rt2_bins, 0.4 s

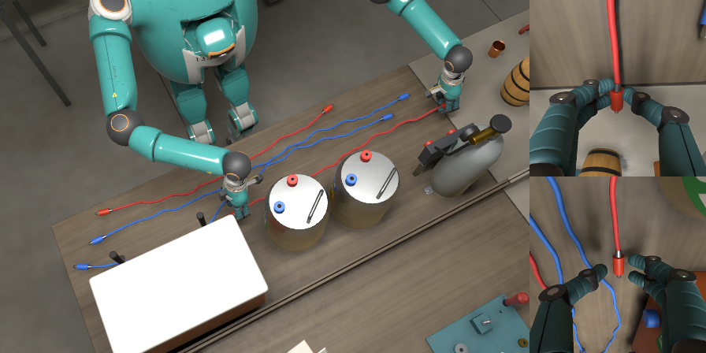R 567 -153 887, 7 -14 -99, 99 10 6, 25, tips 0 -21 145, 12 20 146, -12 20 146. L 545 587 879, 7 15 -99, -99 12 -5, 9, tips 0 13 145, 12 -11 146, -12 -14 147. Base. Camera 1000 -267 2164, -35 17 -92, 45 89 0

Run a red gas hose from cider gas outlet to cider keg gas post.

0 131 126 107 128 128 124 208 128 128 129 128 128 128 128 128 128 128 128 128 128 128 128 255 128 128 128 128 128 128 128 128 128 128 128 128
